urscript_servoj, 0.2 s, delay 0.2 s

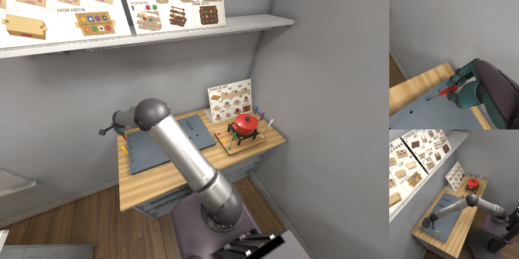R joints -26 52 2 70 -3 18 2, 673 341 191, 5 2 -100, 88 47 5, 4, tips 15 36 124, 24 56 126, 6 54 125, -10 38 58, -21 40 52. Torso joints 809. Base. Camera 15 125 831, 60 -26 -76, -39 -92 0
servoj([-0.4612, 0.9143, 0.0400, 1.2132, -0.0585, 0.3145, 0.0288])
rq_move(244)
set_thumb([0.015, 0.036, 0.124])
set_index([0.024, 0.056, 0.126])
set_middle([0.006, 0.054, 0.125])
set_ring([-0.010, 0.038, 0.058])
set_little([-0.021, 0.040, 0.052])
set_torso([0.809])
set_base([0.000, 0.000, 0.0000])

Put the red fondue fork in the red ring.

servoj([-0.4553, 0.8639, 0.0459, 1.2117, -0.0569, 0.3666, 0.0238])
rq_move(255)
set_thumb([0.015, 0.042, 0.122])
set_index([0.023, 0.052, 0.124])
set_middle([0.006, 0.052, 0.124])
